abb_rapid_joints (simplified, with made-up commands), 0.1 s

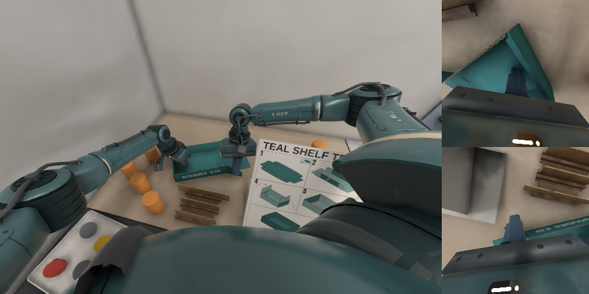R joints 74 58 -95 104 -84 78 -120, 369 -240 934, -28 18 -94, 29 95 10, 0. L joints 71 -9 -100 37 98 -60 -19, 534 -95 866, -1 -28 -96, 88 46 -15, 0. Torso joints 491. Base. Head -28 47. Camera 97 -36 1419, 61 -32 -73, -46 -89 0
T_ROB_R: MoveAbsJ [73.9,57.9,-94.8,104.4,-83.7,78.1,-120.2], v10, fine, tool0;
T_ROB_R: g_MoveTo 0.0;
T_ROB_L: MoveAbsJ [71.0,-9.0,-100.3,36.5,97.7,-59.6,-18.6], v10, fine, tool0;
T_ROB_L: g_MoveTo 0.0;
Set_torso [490.8];
Set_base [0.0,0.0,0.0];
Set_head [-27.6,46.9];

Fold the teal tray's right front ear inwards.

T_ROB_R: MoveAbsJ [74.0,57.6,-94.7,103.8,-83.3,78.5,-120.5], v30, fine, tool0;
T_ROB_L: MoveAbsJ [69.6,-10.3,-100.3,33.3,97.8,-59.3,-20.5], v150, fine, tool0;
Set_torso [489.5];
